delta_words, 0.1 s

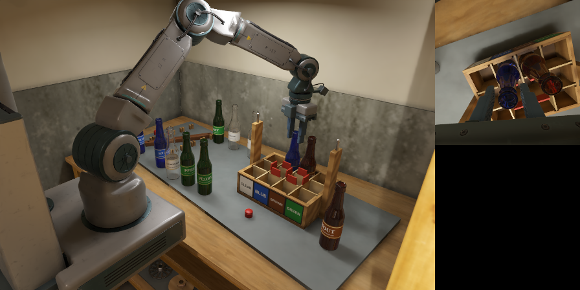R 255 426 925, 1 100 0, 49 0 -87, 38. Base. Camera 1477, 0 44 90, 100 0 0

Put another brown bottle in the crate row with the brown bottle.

R right 0 tipaway 0 B500500500
